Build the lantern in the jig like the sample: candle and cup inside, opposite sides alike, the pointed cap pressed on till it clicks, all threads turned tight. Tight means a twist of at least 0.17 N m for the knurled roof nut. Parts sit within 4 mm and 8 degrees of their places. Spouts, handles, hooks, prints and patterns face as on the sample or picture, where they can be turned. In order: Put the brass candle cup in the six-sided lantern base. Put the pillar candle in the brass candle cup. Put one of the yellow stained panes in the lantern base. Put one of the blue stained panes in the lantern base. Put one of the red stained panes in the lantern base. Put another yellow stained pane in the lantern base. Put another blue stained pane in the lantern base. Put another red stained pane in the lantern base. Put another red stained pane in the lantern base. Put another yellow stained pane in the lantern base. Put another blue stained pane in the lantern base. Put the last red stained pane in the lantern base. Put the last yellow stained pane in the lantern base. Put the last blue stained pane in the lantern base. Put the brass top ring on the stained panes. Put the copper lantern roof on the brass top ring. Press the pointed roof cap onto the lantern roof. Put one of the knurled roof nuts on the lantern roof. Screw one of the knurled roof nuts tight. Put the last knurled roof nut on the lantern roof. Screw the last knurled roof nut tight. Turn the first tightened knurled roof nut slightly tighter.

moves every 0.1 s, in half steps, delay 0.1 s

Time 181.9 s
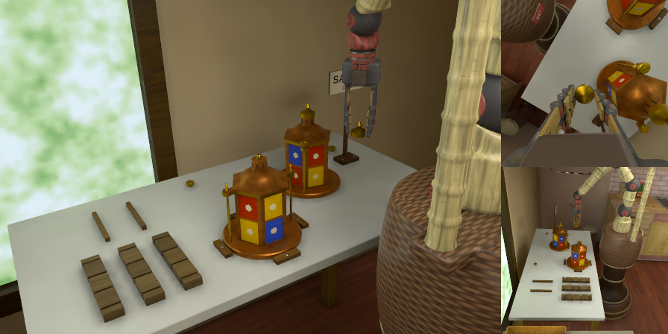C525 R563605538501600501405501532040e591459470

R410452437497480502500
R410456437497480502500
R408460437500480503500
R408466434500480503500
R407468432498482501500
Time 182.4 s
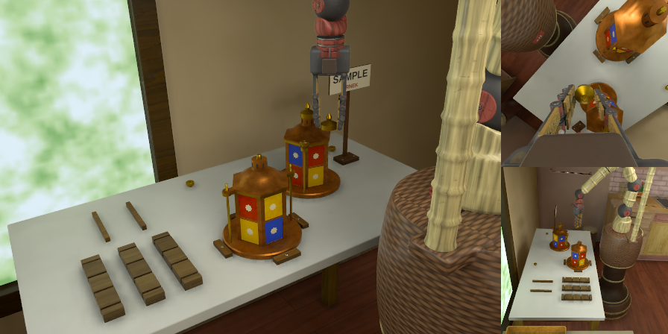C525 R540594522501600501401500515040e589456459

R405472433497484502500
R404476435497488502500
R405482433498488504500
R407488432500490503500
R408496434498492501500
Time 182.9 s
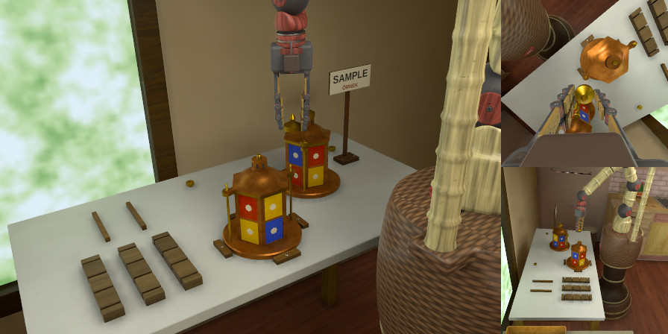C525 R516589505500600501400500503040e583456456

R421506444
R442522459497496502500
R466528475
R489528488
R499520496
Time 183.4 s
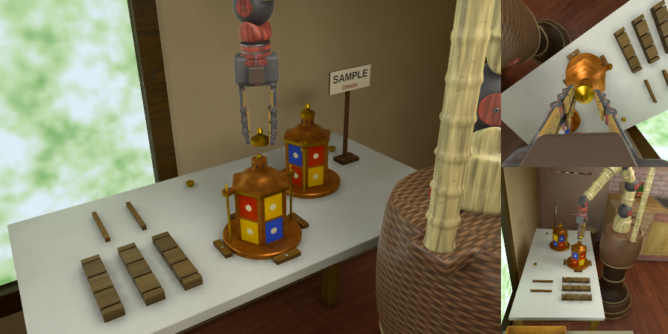C525 R500593495500600500400500500040e574459457

hold
hold
hold
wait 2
R504496502
R507496502
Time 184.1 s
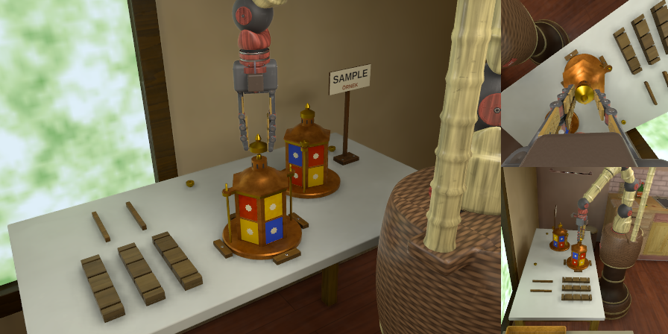C525 R500595494500600499400500500040e573459458

hold
hold
hold
hold
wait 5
R502504499
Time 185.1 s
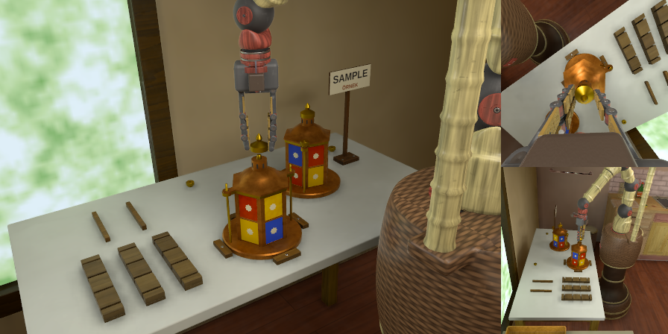C525 R501595495500600499400500500040e573459458

R500512497
R500516497
R502516499
R503516500
R504516499
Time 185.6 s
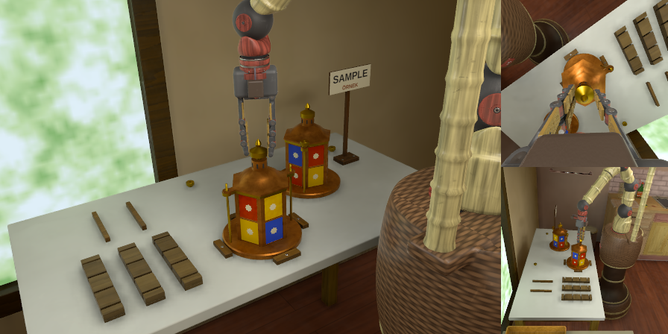C525 R500600495500600499400500500040e570461459

R503514498
R502514499
R502518499
R502524499500500500500
hold
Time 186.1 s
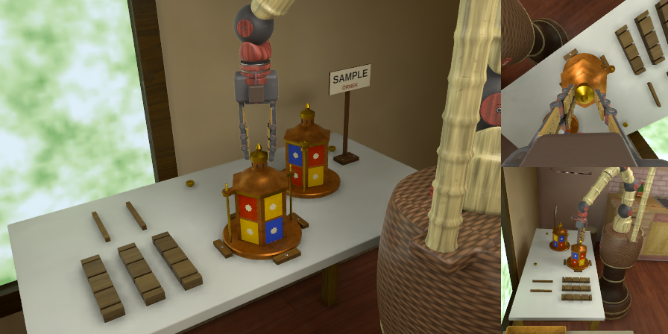C525 R500601495500600500400500500040e569462460

hold
R503516500
hold
R503510500
R503502500
R503496500
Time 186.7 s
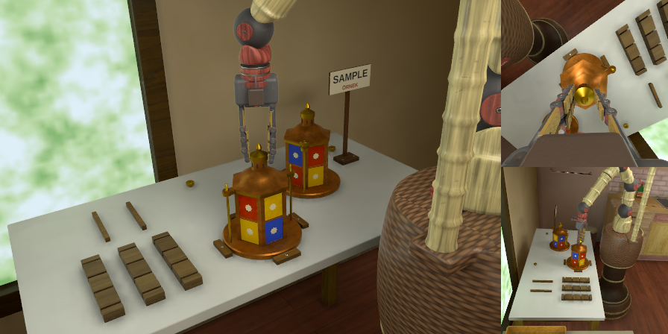C525 R500603494500600500400500500039e568462460

R503490500
R504486499500500500513
hold
hold
hold
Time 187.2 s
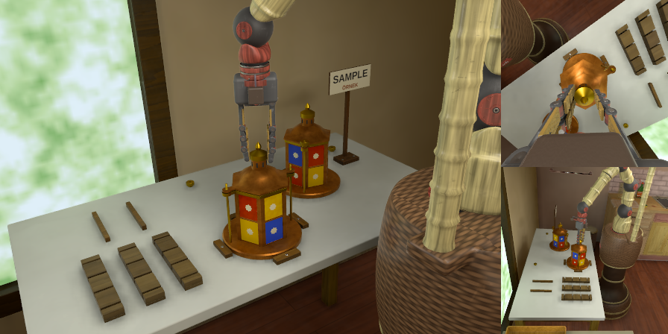C525 R500602495500600500400500500042e570461459

hold
hold
hold
hold
hold
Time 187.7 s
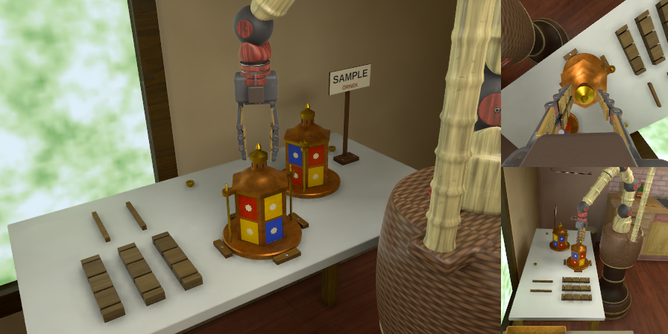C525 R500601495500600500400500500052e570461459

R504480499
R504462499
R503444500
R505438504500502500488
R515436526502508499500
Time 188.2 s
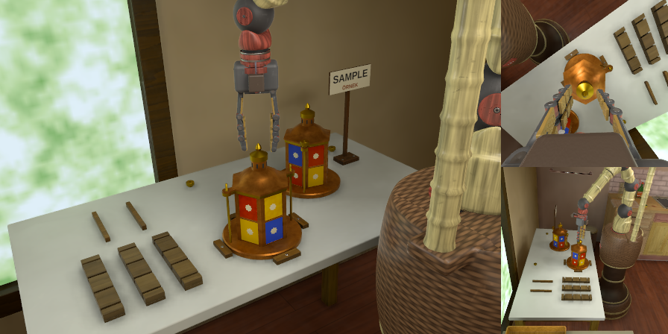C525 R501592495500600500400500500052e575458457

R528442551502516499500
R540450573500526497500
R545452586502534496500
R548456591504538495500
R549462593504540495500
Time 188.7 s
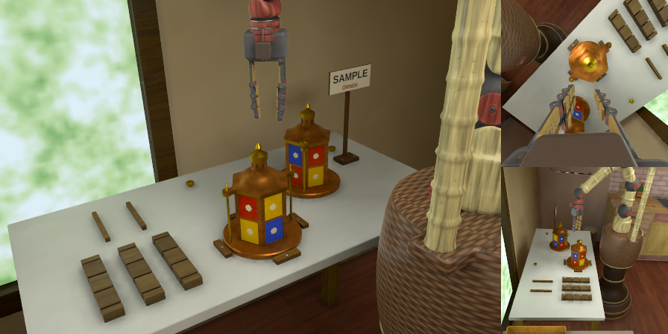C525 R509580513502600500403502523040e580456459

R551466594505542496500
R551468594505542496500
R551470594504542495500
R552472596505542494500
R552476596505542494500
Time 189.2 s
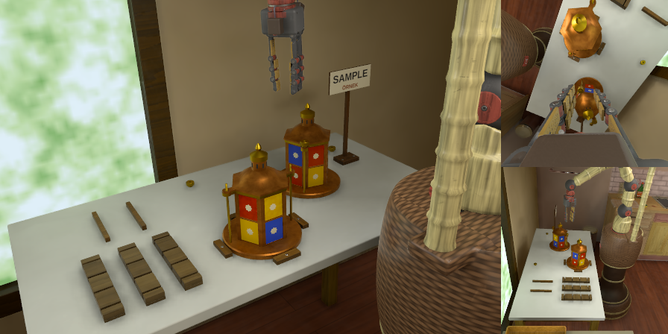C525 R521572537505600501418504557040e581457467

R552476596505542496500
R552478596505542496500
R552480596505540496500
R552484596504540495500
R550484597504542495500
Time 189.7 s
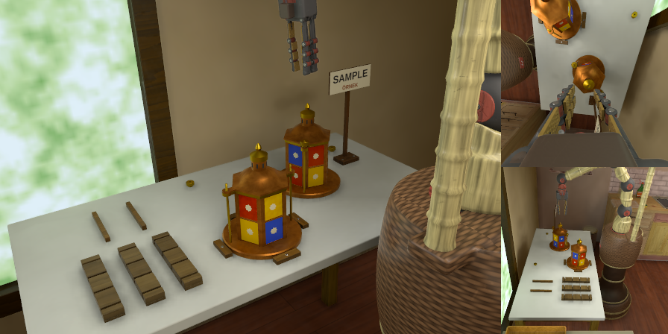C525 R533567562509600501443504582040e580460479

R550488597504542495500
R552492596506540495500
R555494596506540495500
R553496595505542496500
R552502596505542496500
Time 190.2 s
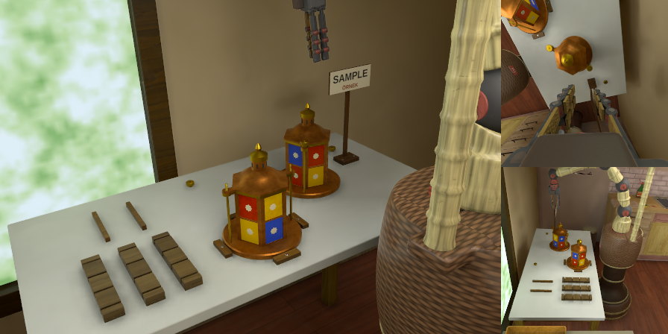C525 R545566587513599499477504597040e579467496

R550510597505540496500
R549518596505540496500
R548526591505540496500
R545542584504538495500
R541556574505534496500
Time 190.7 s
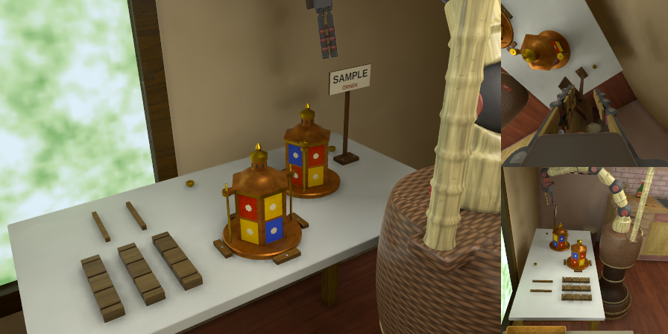C525 R557572612516599496513502599040e580482516

R530578553503526498500
R520592533503516498500
R507606512
R498612501
R496616495503500500500
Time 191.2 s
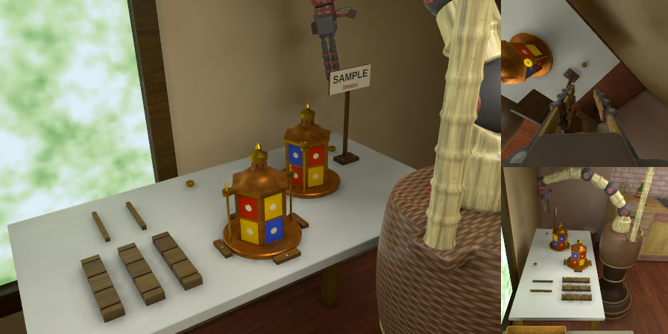C525 R562596621517598494526501597040e579496528

R496616495
R499616496
R499616496
R499616496
R499612496
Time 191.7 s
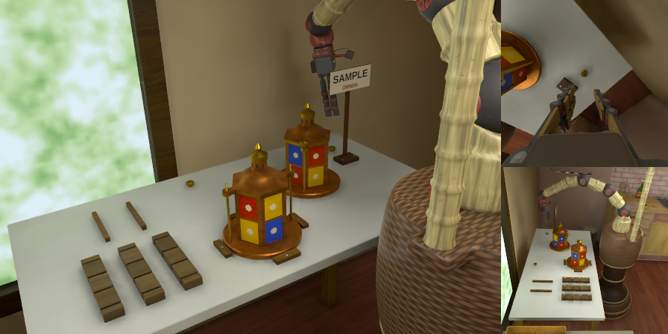C525 R562627620517598495526501596040e577509534

R499600496
R499584496
R498560497
R499542496
R500520497
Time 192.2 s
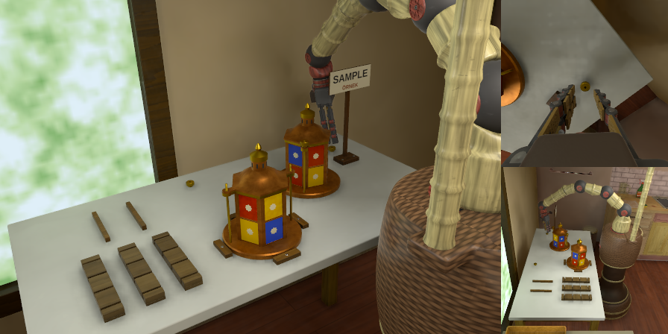C525 R561647620517598495526500597040e576521539

R500510497
R499500498
hold
hold
hold
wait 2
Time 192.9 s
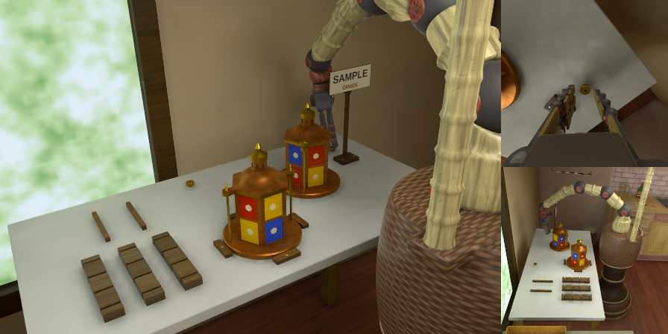C525 R561649620517599496526500597040e576522539

R499496496
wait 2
R498494497
hold
R499498498
R500508500
R501518502500498500475
R501522502
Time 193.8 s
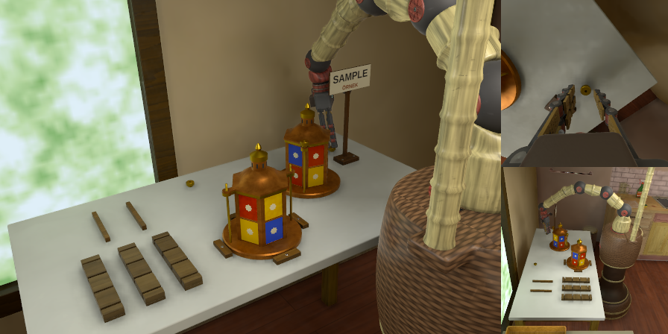C525 R561651620517599496526500597040e575524539

R502518499500500500500
R500508497
hold
hold
hold
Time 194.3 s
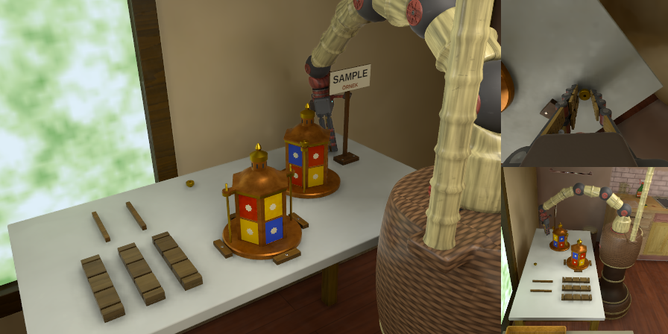C525 R561654621517598495526500597023e575526540

hold
hold
R500496497500500500504
hold
hold
hold
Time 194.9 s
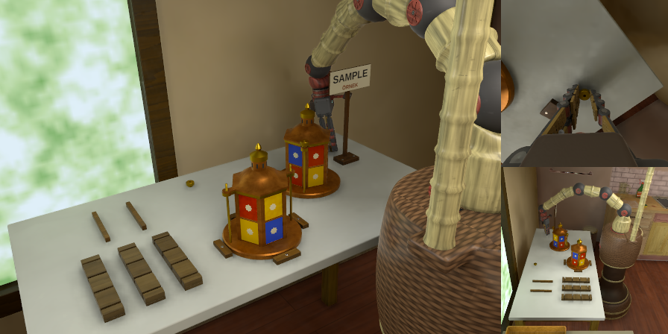C525 R561654621517599495526500597022e575526540

hold
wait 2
R499490498
R499480498
R499458498
R500434497
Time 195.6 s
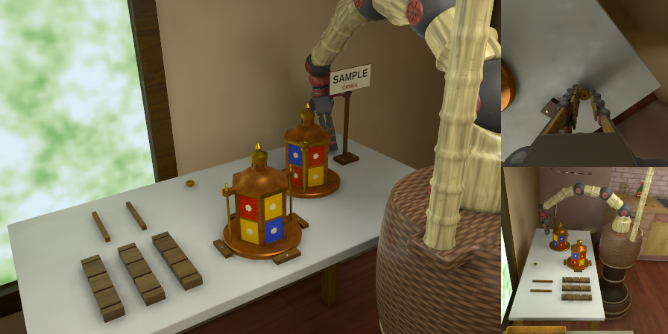C525 R561651621517598495526500597022e575524539

R500406497
R502390496
R500380497
R500380497
R499380498
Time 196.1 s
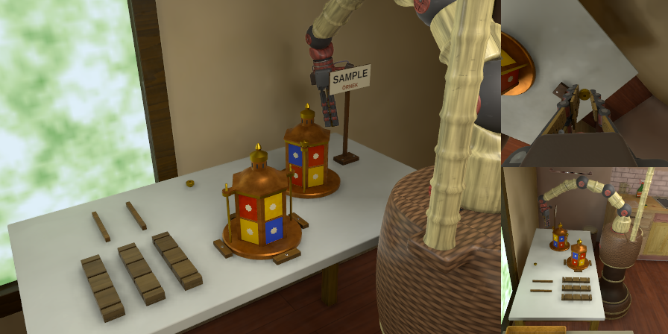C525 R561625621516599496526500597022e577507533

R500380497
R500380497
R500382497
R500390497
R499400496
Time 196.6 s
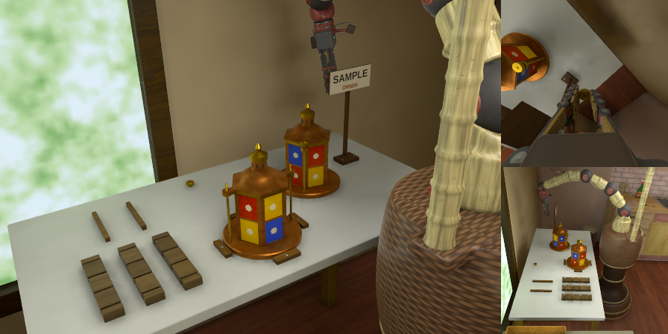C525 R561596621516599496525500597022e579495527

R497414490500494500500
R494422482500486500500
R489432466500474500500
R484438455499466498500
R481448444499462498500
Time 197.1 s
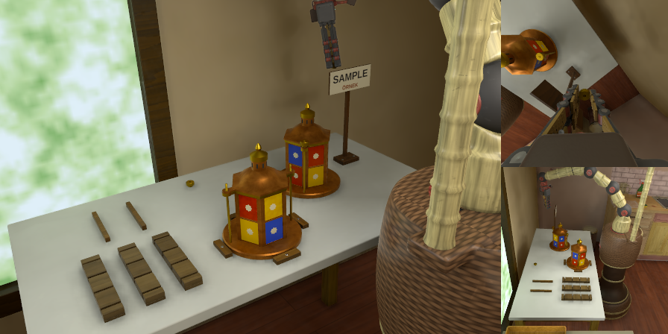C525 R559576614517599499506500600022e580484518

R479458438500460500500
R475470434500458500500
R474474432500458500500
R474482429499460498500
R474486429500460500500
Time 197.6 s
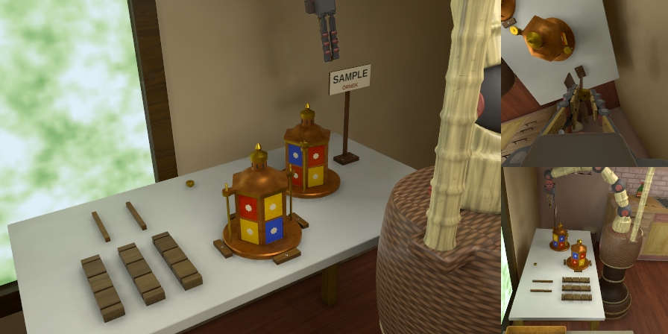C525 R553570599517598505473499596022e580471502

R476494428497458500500
R476494428498458501500
R476498428498460501500
R474500429500460500500
R476504431499458498500
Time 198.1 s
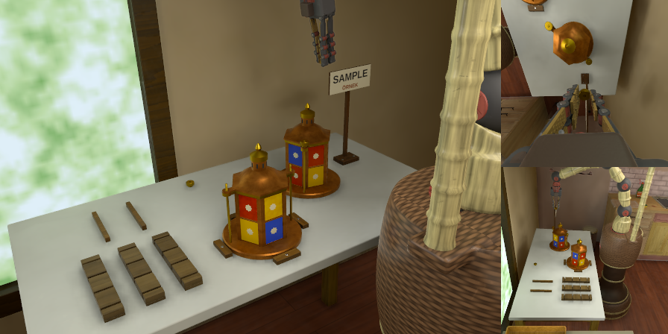C525 R547570581514598511441499581022e582462486

R476506431497458500500
R476506431498460501500
R476508431498460501500
R476510428500458500500
R477510430498458501500
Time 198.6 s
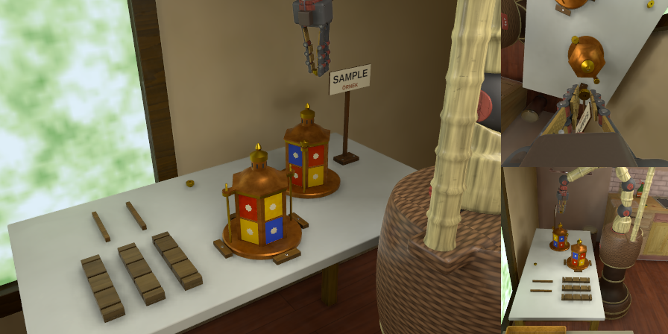C525 R540573563510598515416500554022e584458473

R477512430498460501500
R477514432498460501500
R477516432500458500500
R477516432498458501500
R478518431497458500500
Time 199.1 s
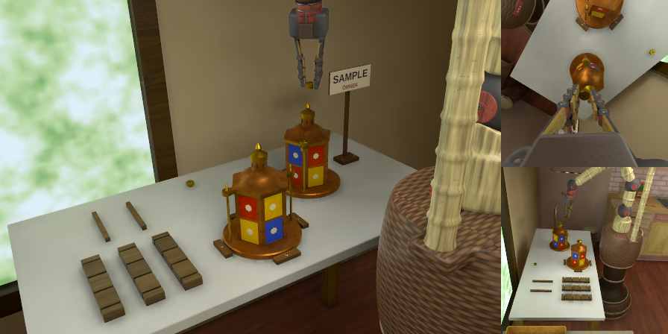C525 R534577546503598518402500520022e587455463

R480518433498460501500
R477518432498460501500
R477520432498458501500
R478522434500458500500
R480526433500458500500
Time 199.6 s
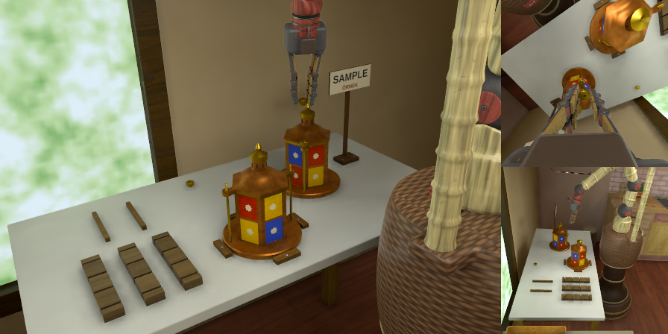C525 R528583529497598518401500483022e590454456

R478526434498460501500
R479526436498460501500
R478528437498460501500
R480532437498460501500
R481536442498466501500
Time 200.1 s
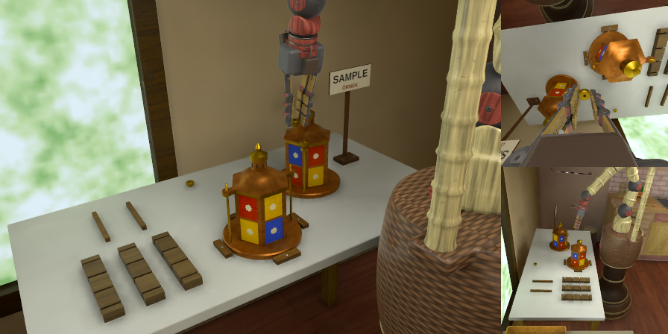C525 R521592511491598516415501447022e590455452

R484538449498474501500
R489534466498484501500
R497526482
R502512493
hold
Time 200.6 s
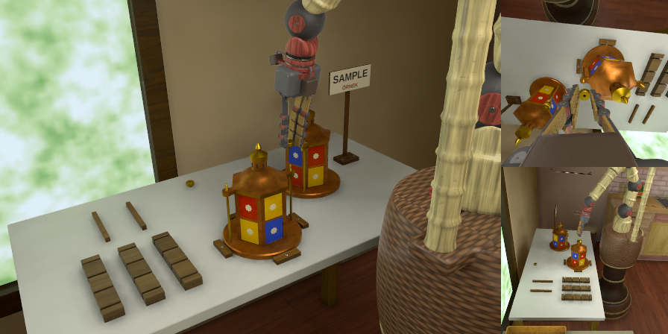C525 R519599505489598514421500439022e587456453

R504496499500500500500
hold
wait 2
R503498500
R504498502
hold
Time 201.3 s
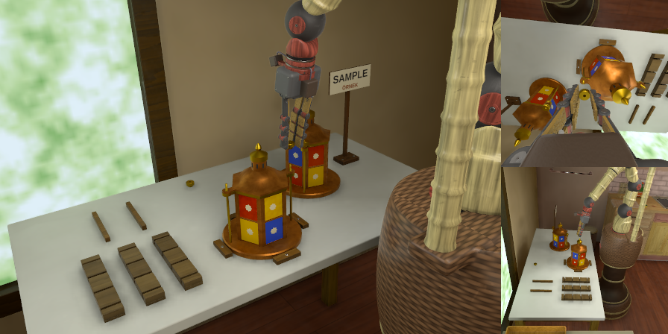C525 R519599505489598514421500439022e587456453

hold
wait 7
R503508500e492508506
R501520502
R500534500
R498536501
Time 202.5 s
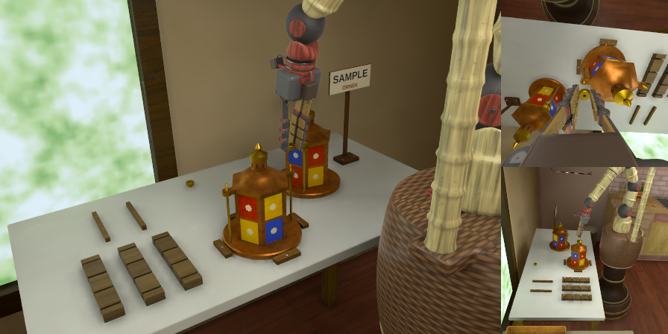C525 R519602505489598514421500439022e584458455

R500534500
R503524500
R504520499
R503518498
R502516499
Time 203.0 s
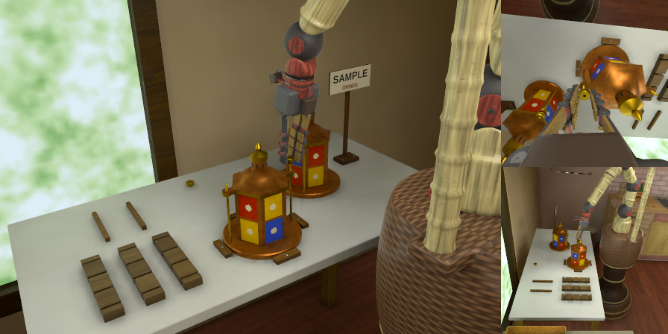C525 R519610506489598514421500439022e580460458

R502520499
R503518498
hold
hold
R503496498
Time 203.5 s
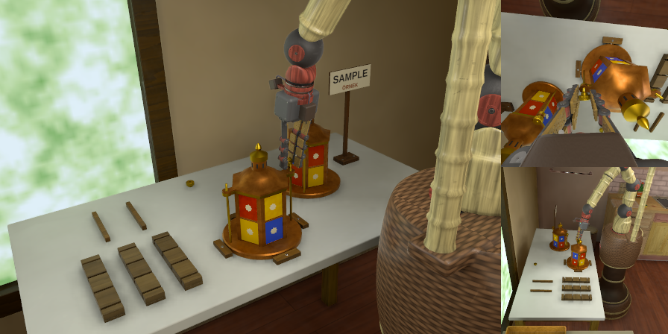C525 R519613506489598514421500439022e578461459

R503496498500500500500
hold
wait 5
R503496500500500500512
hold
hold
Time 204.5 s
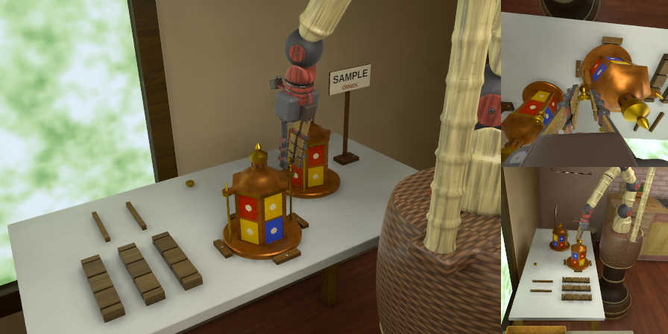C525 R519613506490598514421501439022e578461459

hold
hold
hold
R503498498
hold
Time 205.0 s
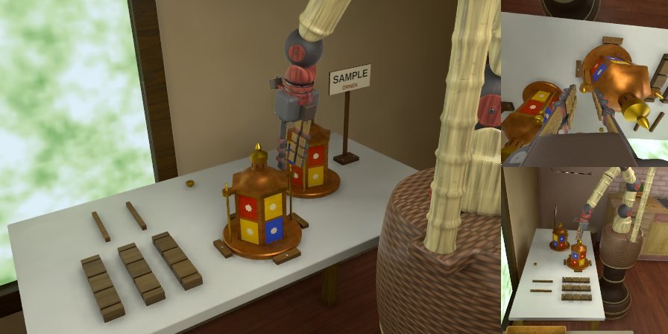C525 R519613506490598514421501439034e578461459

hold
hold
hold
hold
hold
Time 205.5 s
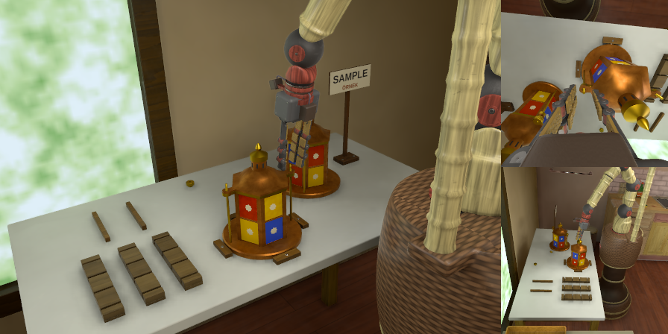C525 R519613506490598514421501439034e578461459

hold
R502484499
R502470499498500501507
R499458508498502501500
R495460524497504500500
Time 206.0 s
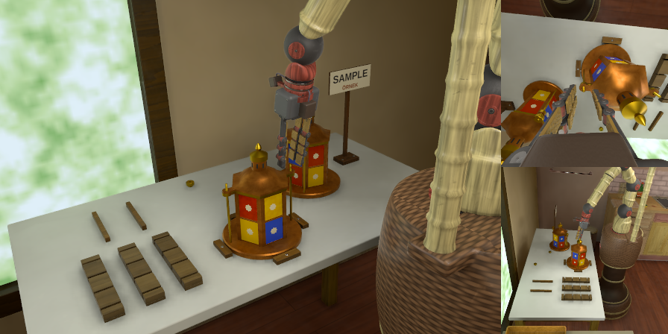C525 R519610506489598514421500439034e581460458

R484478555497508500500
R475502581496514498500
R471524594496520498500
R469536596496524498500
R474546592493530498500
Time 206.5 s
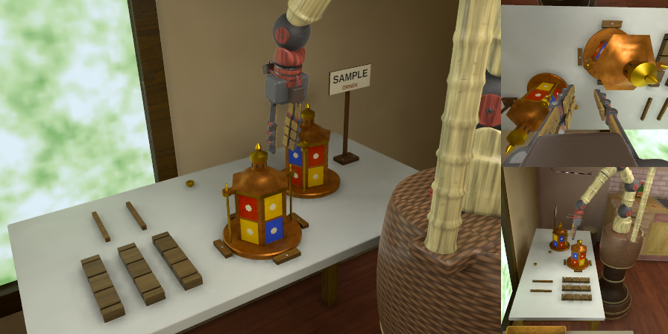C525 R512610525493599511413499451041e571465471

R474548589493534498500
R475552586493536498500
R475556586493536498500
R475562584493536498500
R477564582494534499500
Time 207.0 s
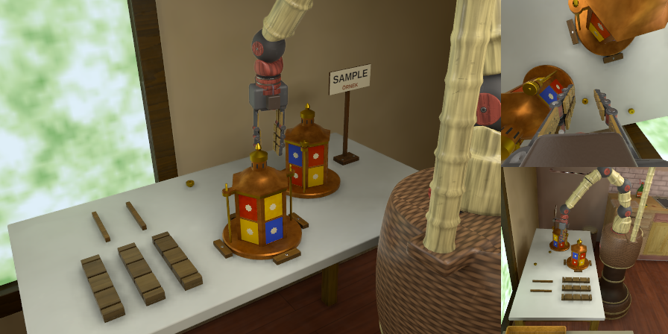C525 R505623546498600505403499476041e557480492

R478568577494530499500
R478570571497524500500
R482572556497518500500
R488566541500512500500
R494550522501506502500
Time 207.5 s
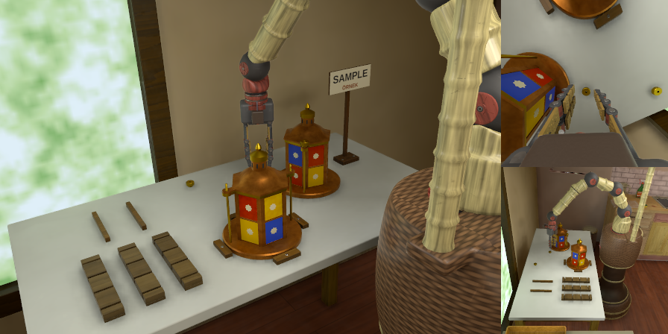C525 R499642563500600499400500498041e548500508

R498534507
R502518499
R503510498
hold
hold
